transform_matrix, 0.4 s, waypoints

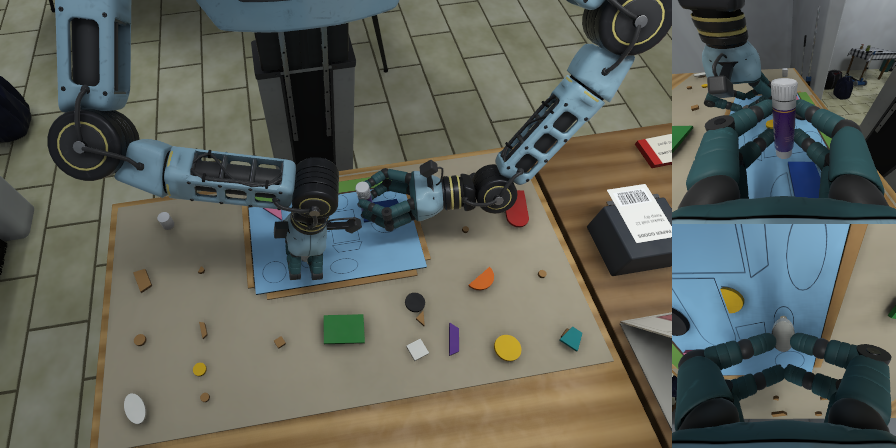R 333 -71 28, 0 -19 -98, 100 -1 0, 11, tips 19 -14 109, 19 13 109, -19 7 109, -19 -6 108. L 272 65 92, -18 -97 -18, -98 18 0, 16, tips 19 16 130, 19 -16 130, -19 -16 130, -19 16 130. Base. Camera 723 -53 805, -50 7 -86, 17 99 -2
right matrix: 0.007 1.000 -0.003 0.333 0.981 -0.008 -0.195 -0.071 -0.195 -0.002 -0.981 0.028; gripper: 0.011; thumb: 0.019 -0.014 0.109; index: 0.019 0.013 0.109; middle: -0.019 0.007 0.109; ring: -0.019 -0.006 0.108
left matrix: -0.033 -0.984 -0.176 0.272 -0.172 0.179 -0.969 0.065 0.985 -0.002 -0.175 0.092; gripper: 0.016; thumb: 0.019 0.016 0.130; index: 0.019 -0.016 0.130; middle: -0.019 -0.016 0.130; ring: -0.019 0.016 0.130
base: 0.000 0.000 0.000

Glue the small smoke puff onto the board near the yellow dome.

right matrix: 0.007 1.000 -0.003 0.334 0.981 -0.007 -0.195 -0.073 -0.195 -0.002 -0.981 0.028; gripper: 0.000; thumb: 0.019 -0.013 0.108; index: 0.019 0.009 0.107; middle: -0.019 0.005 0.107; ring: -0.019 -0.005 0.107
left matrix: -0.033 -0.984 -0.176 0.272 -0.173 0.179 -0.968 0.065 0.984 -0.002 -0.176 0.093; gripper: 0.001; thumb: 0.020 -0.005 0.121; index: 0.018 0.019 0.108; middle: -0.020 0.020 0.106; ring: -0.020 -0.021 0.105
